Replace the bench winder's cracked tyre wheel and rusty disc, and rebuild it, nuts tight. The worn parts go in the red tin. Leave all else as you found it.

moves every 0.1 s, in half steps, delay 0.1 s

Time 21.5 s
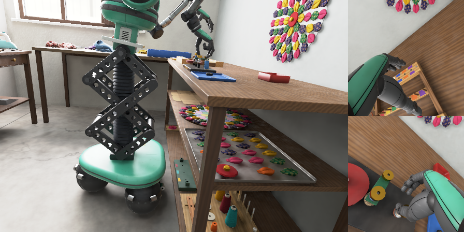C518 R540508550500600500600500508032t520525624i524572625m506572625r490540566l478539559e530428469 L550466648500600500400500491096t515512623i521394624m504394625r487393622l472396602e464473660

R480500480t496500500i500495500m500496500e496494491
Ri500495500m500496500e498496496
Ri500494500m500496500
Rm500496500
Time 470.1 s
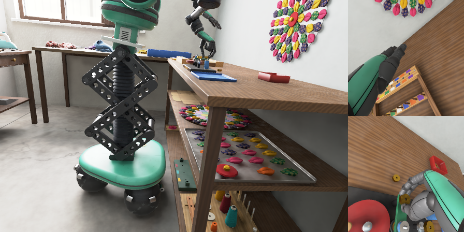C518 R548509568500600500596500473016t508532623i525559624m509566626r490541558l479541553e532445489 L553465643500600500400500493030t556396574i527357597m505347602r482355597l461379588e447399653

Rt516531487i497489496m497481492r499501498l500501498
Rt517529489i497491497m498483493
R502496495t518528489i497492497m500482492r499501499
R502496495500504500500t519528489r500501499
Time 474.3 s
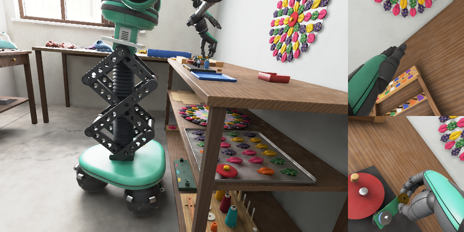C518 R548509566500600500588500548018t514530624i523563625m506563624r490540564l479539558e531443470 L553465643500600500400500493030t556396574i527357597m505347602r482355597l461379588e447399653

R502498499500516500500t509546473r500500497e502496510
R502496499500528500500t510544475i499475489m502479489r500500497l500500498
R499496507502532499500t509539480i492480492m503486493r500500497l500500498
R498494510500534500500t509531486i492482493m502491495l500500498
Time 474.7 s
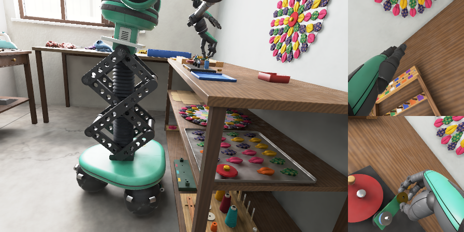C518 R548509566500600500592500539012t512533623i529563625m504558623r490540561l479540555e532443472 L553465643500600500400500494030t556396574i527357597m505347602r482355597l461379588e447399653

R496492515500532500500t510522492i499484495m499496498r500501497l500501498
R496492515500530500500t511515495i500488496m499499499l500501498
R495492513502518499500t512512497i499490497m499500500l500501498
R495494513502506499500t513510498i499492498m500501500r500501499
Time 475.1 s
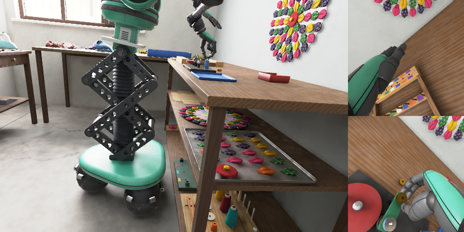C518 R548509565500600499599500514014t508533623i523564625m506559623r490541558l479541552e532444478 L554465643500600500400500494030t556396574i527357597m505347602r482355597l461379588e447399653

Rt514511497i499489497m500499500l500501499
Rt515516495i499487496m500497499r499501499
R497494512502502499500t516520493i498485495m500495498r499501499e500492511
R497494512502514499500t516522492i498484494r499502499
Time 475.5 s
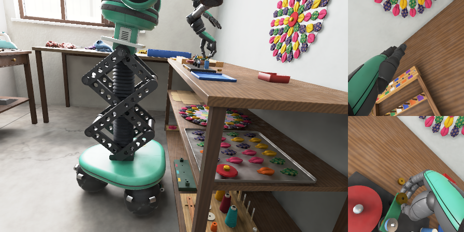C518 R548509566500600499599500511015t508532623i524564626m506560624r490542556l478542551e532445479 L554465643500600500400500493030t556396574i527357597m505347602r482355597l461379588e447399653

R495494513503526501500t517522492m500495498
R496494515501520502500t518522492
hold
Rt519520493i497486495m499497499
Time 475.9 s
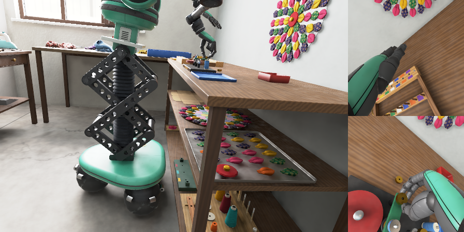C518 R548509565500600499600500498013t508533623i524563625m506558623r489543556l478542551e532445482 L554465643500600500400500493030t556396574i527357597m505347602r482355597l461379588e447399653

Rt518519494i497487495
Rt514513496i498490496m500498499
Rt505504499i499496499m501499500
Rt500499500i501500500m501500500
Rt501499500i500501500m500501500
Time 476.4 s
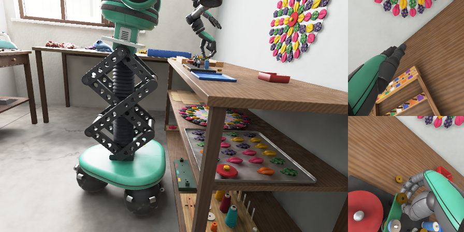C518 R548509566500600499600500498014t507533623i524564625m506559624r489543556l478542551e532445483 L553465643500600500400500493030t556396574i527357597m505347602r482355597l461379588e447399653

R496494511502500499500t502498501i500502500m500502500
Rt503498500i500502500m500501499
hold
Rt503500500
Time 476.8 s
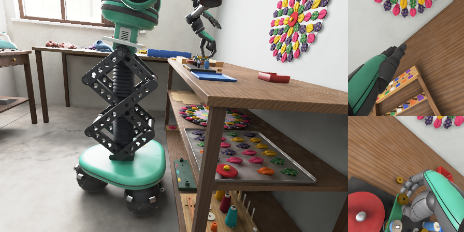C518 R548508567500600500600500498021t505529623i524566625m506563625r489543556l478542551e532445483 L553465643500600500400500493030t556396574i527357597m505347602r482355597l461379588e447399653

Rt502501500i500499500
hold
Rm501497498
Rt501502499
Rm501496498
R500498504500504500500t502499500i500503500m500500499r500499501l500500501
R499500503500524500500t505498501m500502500r500498504l501498503
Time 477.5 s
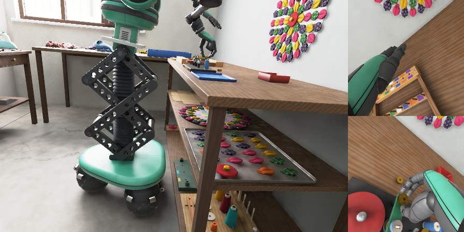C518 R548508567500600500600500497022t508528623i525566625m507564624r489543556l478542551e532445483 L553465643500600500400500493030t556396574i527357597m505347602r482355597l461379588e447399653

R498502501500540500500t508498502i499497500m500502501r501497510l501497509
R497502499500530500500t506498501i499495500m500503501
R499502498500512500500i499495500m500502501
R499500498t501509498i499495498m499497499l500500501
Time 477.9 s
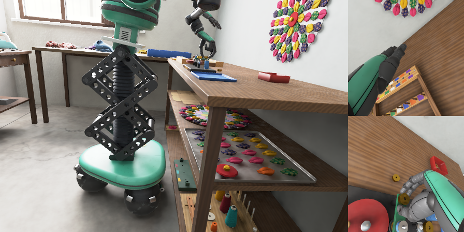C518 R548509567500600500597500477026t515525624i524565626m507567625r490540565l479539559e532447488 L553465643500600500400500493030t556396574i527357597m505347602r482355597l461379588e447399653

Rt503531489i498486495m499486495r500501498l500500498
Rt506547476i496476490m499477490r500500497
R500498500500502500500t505541480i497477491m499482492l501500497
R502498499500514500500t504536483i497479491m499484493r499500497e499496513
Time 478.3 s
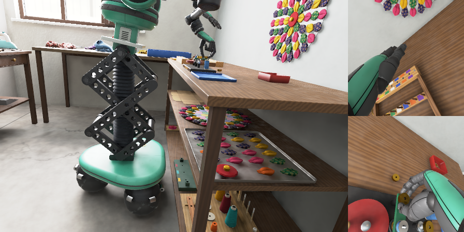C518 R548509567500600500597500476019t515530623i522564625m507564624r491540564l479539558e532447488 L553465643500600500400500493030t556396574i527357597m505347602r482355597l461379588e447399653

R503498501500528500500t506540479i497476490m499482491l501501497
R503496501500534500500t506536483i496480492m500485493r500500497
R502496499500534500500t508540479i497478491m499482492r500500497l500500498
R500496500500534500500t508544476i497477490m499480490l500500498e496496530
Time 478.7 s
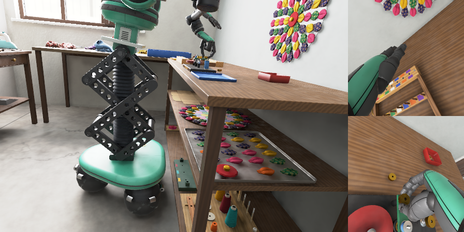C518 R548509567500600500591500457017t515531623i523561625m506564624r490540560l479540555e532448493 L553465643500600500400500493030t556396574i527357597m505347602r482355597l461379588e447399653

R499496498500532500500t507545473i496477489m499478488r500501497l500500498e497482528
R498496496500520500500t507544475m499478489l500501498
Ri498478490l500501498
Rt507540478i493493497r500501499
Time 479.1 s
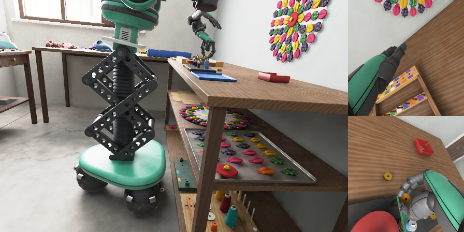C518 R548509568500600500581500442012t515532623i528552622m509566624r490541557l479540552e531447498 L553465643500600500400500493030t556396574i527357597m505347602r482355597l461379588e447399653

Rt507536482i494495498m495480491l500501499
R496496491498502501500t507537480i497488494r499501499
R498498490498516501500t508543474i497484492m496475488r499501499
R497498488498528501500t508544472i497483491m498474486
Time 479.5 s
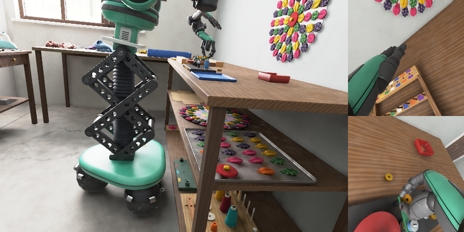C518 R549508569500600500580500441013t513533623i523555623m506567625r490542556l478541551e531447499 L554465644500600500400500493030t556396574i527357597m505347602r482355597l461379588e447399653

R497498488500522500500t510548469i496481490m497469485r500501499
Rt509547470i494484492m492470486
Rt511546472i497484492m494471486
Rt511545474i497489495
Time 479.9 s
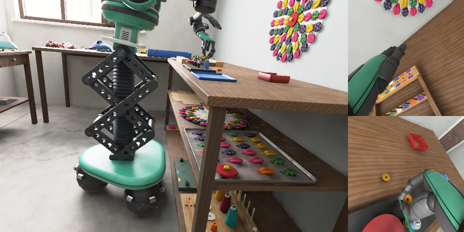C518 R549508569501600500573500431008t511534623i523546620m508568626r490543556l478542551e530448501 L554466644500600500400500493030t556396574i527357597m505347602r482355597l461379588e447399653

Rt507534484i499497499m497477490
Rt503512496i500501500m498491497
Rt500499500i501503501m499500500
R496500486t500499500i501504501m500501500
Rt500499499i502505501m500501499
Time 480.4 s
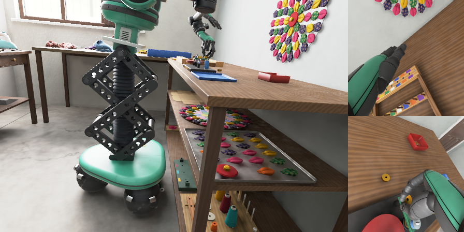C518 R549508569501600501573500431010t510532623i522544618m508570626r490543556l478542551e530448501 L554466644500600500400500493030t556396574i527357597m505347602r482355597l461379588e447399653

Rt501499499i502506501m500502499
Rt501497499i502508502m500503499
Ri502509503m500503500
Ri502509503
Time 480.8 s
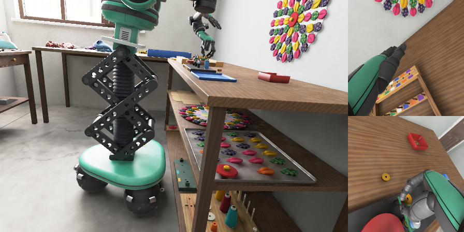C518 R549508569501600501573500431014t511530622i523546618m508573625r490543556l478542551e530448501 L553465644500600500400500493030t556396574i527357597m505347602r482355597l461379588e447399653

Ri502510504m500499501
Ri502510504m500497500
Ri502511504m500495500
Ri502511505
R499500483498496501500t501495501i503521506m499498499r500499502l500499501
R498502481498468501500t502495502i504529508m498497499r500497503l501497503e507502466
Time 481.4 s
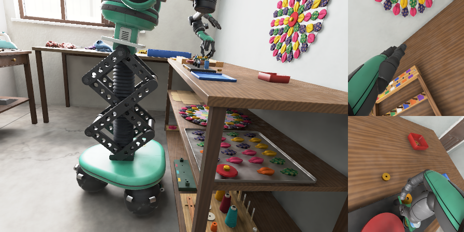C518 R548508569501600501573500432016t511529622i523548618m508572626r490543556l478542551e530448501 L553466644500600500400500493030t556396574i527357597m505347602r482355597l461379588e447399653

R498504479498438501500t503496502i502535508r500498506l501498505e512500442
R498506479498424501500i501536507m498495498r500499504
R499502494500420500500i498507501m500498499r500500503l500500502
R501498502499420498500i499491499m500499500r500500502l500500502
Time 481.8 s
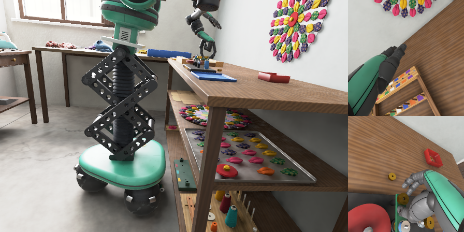C518 R548509566500600500596500471037t514524624i525584626m506569625r490540561l479539556e532448491 L554465642500600500400500494030t556396574i527357597m505347602r482355597l461379588e447399653

R497498503499426498500t501504500i499501499m500499501r500500505l500500504e502478434
R498498501500454500500t501510500i500500499m500493500r500500504
R499498498t500510500i500497500m500495500
Rt500499500i500488500m500495500
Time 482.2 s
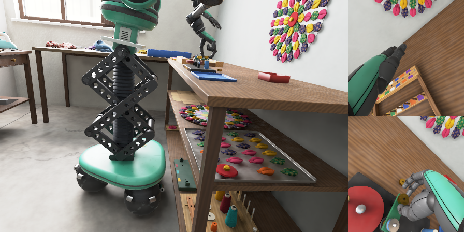C518 R548508567500600499599500514030t515528625i524580625m506566625r490540566l478539559e532444479 L553465643500600500400500493030t556396574i527357597m505347602r482355597l461379588e447399653

Rt500497500i500488500m500500499
Ri500488500m500500499
Rt500501499i500493500m500498499
Rt502520494i499494498m500489497r500500499l501500499
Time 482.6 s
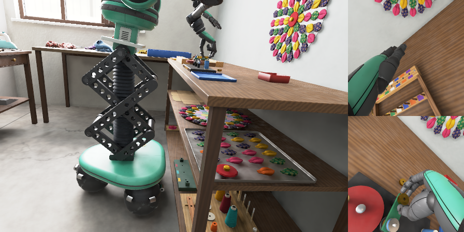C518 R548509567500600500599500513025t515526625i524565626m506566625r490540566l478539560e532444479 L553465643500600500400500493030t556396574i527357597m505347602r482355597l461379588e447399653

Rt504539483i497487494m499480491r500500497l501500497
Rt506545476i497481492m499476488
R500498500502502499500t506544476i497481492m498475487r500500497
R503498501502514499500t507546471i497478490m501475486r500500497l501500498
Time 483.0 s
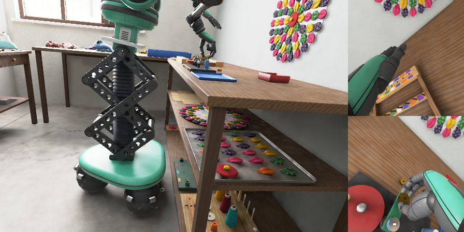C518 R547509567500600500599500513015t515532623i524564624m501560624r490540563l479539557e532444479 L553465643500600500400500493030t556396574i527357597m505347602r482355597l461379588e447399653

R503496503500528500500t507547470i496476489l501501498
R501496506500534500500i496477489m500477487r500500497l501501498
R502496506500534500500i497476489r500500497l500500498
R503496507500534500500e499502533
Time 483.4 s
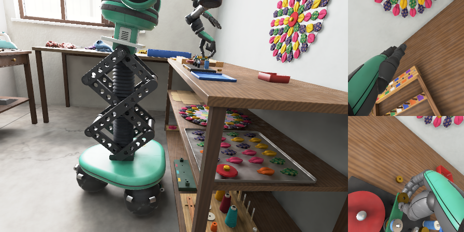C518 R548509566500600500600500494017t514532623i520565624m505562624r490540560l479540555e532445483 L553465643500600500400500493030t556396574i527357597m505347602r482355597l461379588e447399653

R503496507502532499500r500501497l500500498
R503496507502520499500i494478491l500501498
R504496505500508500500t512545472i493484493
Rt513543474i493485494m501476487r499501499l500501499
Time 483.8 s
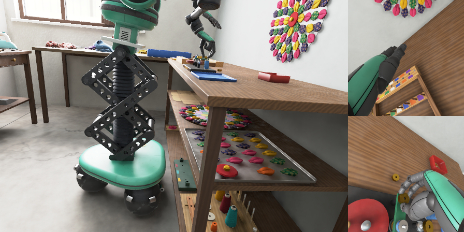C518 R548509567500600500597500476014t510533623i528560623m504563625r490541557l479540552e532447488 L553465643500600500400500493030t556396574i527357597m505347602r482355597l461379588e447399653

Rt513542475m501477488l500501499
R503496503502504499500t514542476i494485494r500501499
R503496503502516499500t514541477m500477488r500502499
R503496503500528500500
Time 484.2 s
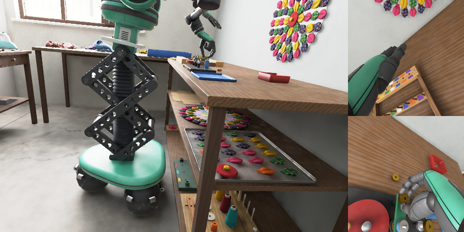C518 R548508567500600500596500474015t509532623i525562624m505563625r490542556l478541551e532447489 L553465643500600500400500493030t556396574i527357597m505347602r482355597l461379588e447399653

R502496506500522500500m499478489
hold
hold
Rt516542475i497478491m505485491
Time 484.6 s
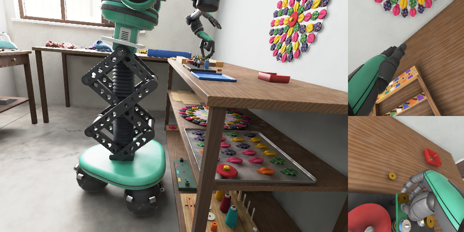C518 R548508567500600499593500462013t509533623i523564624m500557623r490543556l478542551e532448492 L553465643500600500400500493030t556396574i527357597m505347602r482355597l461379588e447399653

Rt513534483i498483493m505488493
Rt504513496i499494498m502496498
Rt498499500i500499500m498500500
Rt498499500i499500500m497501500
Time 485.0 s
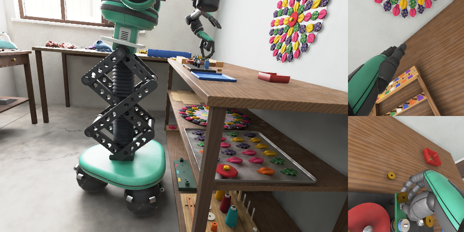C518 R547508566500600499593500462015t511532623i524566624m502558623r490543556l478542551e532448492 L553465642500600500400500493030t556396574i527357597m505347602r482355597l461379588e447399653

Rt500499500i500501500m499501500
Rt501499500i500502500m499502500
Rt502497500i500503500m501502500r500499502l500499501
Rt503497500i500501500m501502500
Ri500499500l500500501
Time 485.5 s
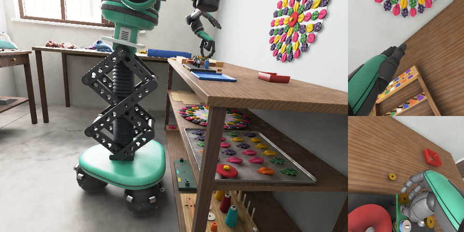C518 R548508567500600500593500462021t509529623i523568625m499562624r490543556l478541551e532448493 L553465643500600500400500493030t556396574i527357597m505347602r482355597l461379588e447399653

Rt506499501i501500501m504502500r500498509l501498508
Rt505501501i501502501m506502501
R500500500500504500500t503503500i500502500m505501500r500499503l501499503
R499502498500522500500t501502500r500500501l500500501e498500516
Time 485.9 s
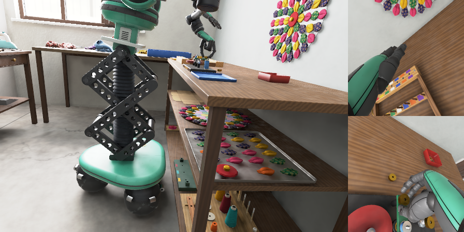C518 R548508567500600500593500462026t514526624i524569625m503565625r490540564l479539558e532448493 L553465643500600500400500493030t556396574i527357597m505347602r482355597l461379588e447399653

R498504496500540500500t500502500i500497500m501501500r500500501l500500501e496488530
R497502499500530500500t500499500i500496500
R498498501500512500500
R499500498i500496500
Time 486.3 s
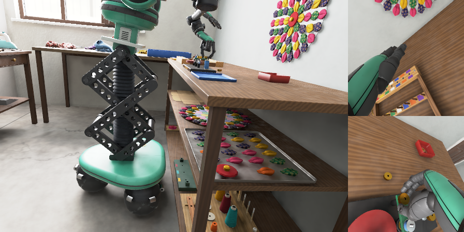C518 R548509567500600500583500445024t515528624i524567625m506567625r490540566l479539559e531447497 L553465643500600500400500493030t556396574i527357597m505347602r482355597l461379588e447399653

Ri500496500
Ri500501500
Rt502521494i499491497m500490496r500500499l500501499
Rt505540482i497481492m499481491r500500497l501500497
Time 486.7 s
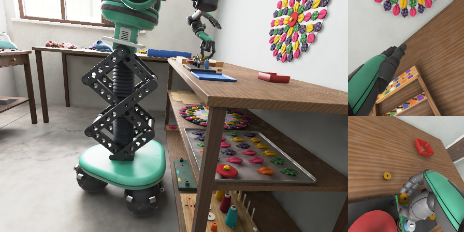C518 R548509567500600500582500443024t515527624i524565625m506567625r490540566l479539560e531447497 L553465643500600500400500493030t556396574i527357597m505347602r482355597l461379588e447399653

Rt506544476i497477490m499478489
Rt504535483i497482493m499482492r500500497l501501497
R502498499500502500500m500481492r500500497l501501497
R502498499500514500500
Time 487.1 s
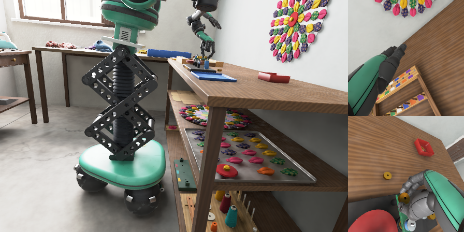C518 R548509567500600500583500444017t516532623i525563624m506565624r490540563l479539557e531447497 L553465643500600500400500493030t556396574i527357597m505347602r482355597l461379588e447399653

R502498499500528500500t505539479i496480492m500479490r500500497l500500498
R502496499500534500500t506542476i496478491m498477488l500500498e494504522
R502496499500534500500t508544474m497475487r500501497l500500498
R501496497500534500500t510542476m499476488l500501498
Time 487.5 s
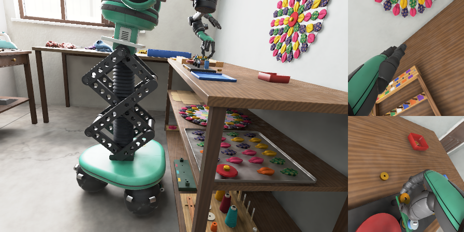C518 R548509567500600500572500431017t512532623i524562624m506566625r490540559l479540554e530448501 L553465643500600500400500493030t556396574i527357597m505347602r482355597l461379588e447399653

R501494497500532500500t511540479i497480492m503480491r500501498
R502496499500520500500t511538480i497482492m500481491l500501499e497498512
Rt512535483i496484494m500483492r499501499l500501499
Rt513531486i496487495m501484493
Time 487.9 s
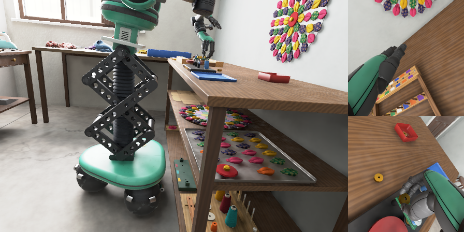C518 R549509567500600500556500417015t509532623i525561624m504564625r490541557l479541552e529450505 L553465643500600500400500493030t556396574i527357597m505347602r482355597l461379588e447399653

Rt513529488i496488496m500486494
R501496497500504500500t513526489i497489496r500501499
R501496497500516500500t513525490m500487494e498490510
R501496497500528500500t513524491i497490496m500487495e495482518
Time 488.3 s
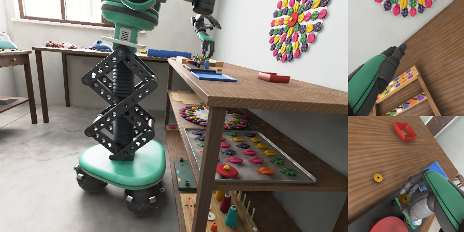C518 R549508567500600500554500416017t510531623i525561625m506565625r490542556l478542551e529449505 L553465643500600500400500493030t556396574i527357597m505347602r482355597l461379588e447400653

R501496497500522500500t514526490i497489496
R499496498t515529487i496488495m500484493
Rt515531486i496487495
Rt516532486m500482492
R498496496502504499500t516534484i496485494m500481491
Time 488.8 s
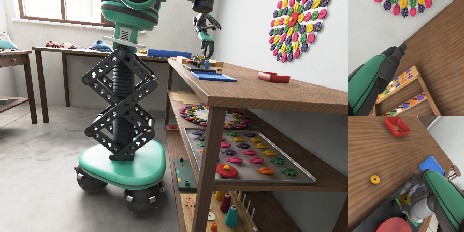C518 R549508567500600500544500410017t510531623i525561624m506566625r490543556l478542551e528447508 L553465643500600500400500493030t556396574i527357597m505347602r482355597l461379588e447399653

R498496496500518500500t517535483e499490507
R499496498500530500500t517534484e495486518
R499496498500522500500
hold
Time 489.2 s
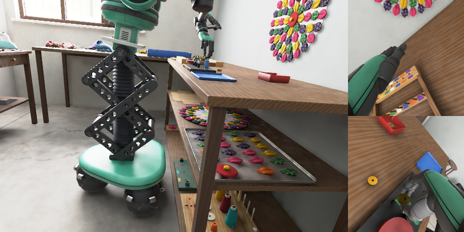C518 R549508567500600500534500406018t510531623i524563625m508565625r490543556l478542551e528446509 L553465643500600500400500493030t556396574i527357597m505347602r482355597l461379588e447399653

Rt518533484m497483492
hold
R502498499500506500500t519532485i498485494
R502498499500518500500e497492512
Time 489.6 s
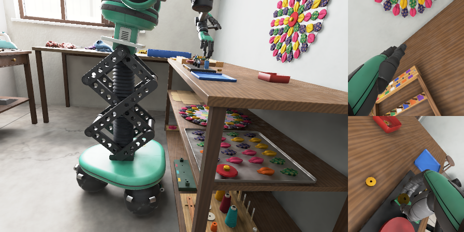C518 R548508567500600500532500405018t510531623i523563625m506564625r490543556l478542551e527446510 L553465643500600500400500493030t556396574i527357597m505347602r482355597l461379588e447399653

R502498499502530499500t520533484i497484494m500485493
R504498500502524499500e496494511
hold
R498498501t504530485i498484493m499482491
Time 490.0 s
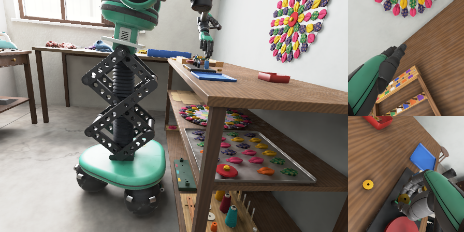C518 R549508567501600500518500402014t524534623i523561624m506565624r490543556l478542551e527445512 L553465643500600500400500493030t556396574i527357597m505347602r482355597l461379588e447399653

Rt490508497i499488495m499486494
R495494509t492506499i499487495m499485494
R495488509t491500503i499492498m500490497r500499502l500499501
R493482509t490485508i501500500m501498499r500499503l500499503e500484504
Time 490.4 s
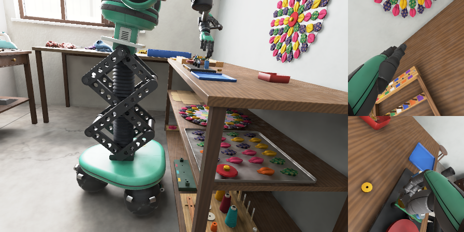C518 R550508566501600500516500401000t530556613i522557623m505560624r490543556l478542551e527445511 L554465642500600500400500494030t556396574i527357597m505347602r482355597l461379588e447399653

R493476509t489474510i502506501m501504500r500498508l501497506e498478505
R494474507i502505501m501503500r500499505l501498507e499478507
R497480503t490479505i501510502m501508501e499484503
R500492500t494489501i500508501r500500502e500492500
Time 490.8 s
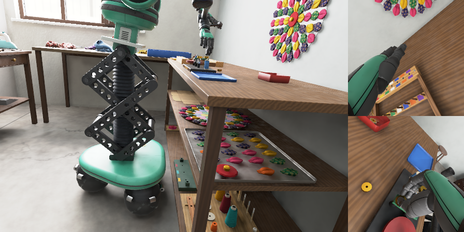C518 R549504567501600500517500401011t521536623i523561624m506563624r490540562l479539557e527441512 L553465643500600500400500493030t556396574i527357597m505347602r482355597l461379588e447399653

R502496499r500500502l500500501
Rr500500502l500500501
Rr500500502
hold
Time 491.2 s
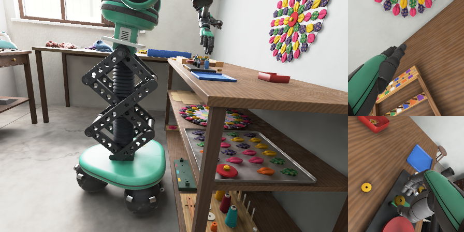C518 R549503567500600500517500401030t515525624i523569625m507570626r490540565l478539559e527440512 L553465643500600500400500493030t556396574i527357597m505347602r482355597l461379588e447399653

R498496501
R499478498e500482500
R502460499500494500500t500499500i500501500m499501500e499466498
R506462499500470500500e504474485
R515478500500442500500e511492471
